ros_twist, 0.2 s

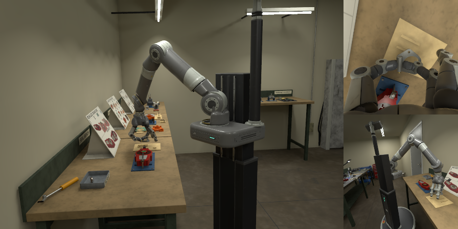R 173 -567 944, -6 -15 -99, -98 20 3, 11, tips 0 -20 157, 30 99 175, 0 15 160, -30 96 175. Base. Camera 1044 966 1419, -59 -79 -17, -80 60 -3

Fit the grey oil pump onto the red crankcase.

twist: {linear: {x: 0.033, y: 0.094, z: 0.044}, angular: {x: 0.05, y: 0.09, z: 1.31}}
gripper: {position: 0.000}
thumb: {thumb_x: 0.000, thumb_y: 0.000, thumb_z: 0.000}
index: {index_x: 0.000, index_y: -0.010, index_z: 0.002}
middle: {middle_x: 0.000, middle_y: 0.000, middle_z: 0.000}
ring: {ring_x: 0.000, ring_y: -0.009, ring_z: 0.004}
cmd_vel: {linear: {x: 0.000, y: 0.000}, angular: {z: 0.00}}
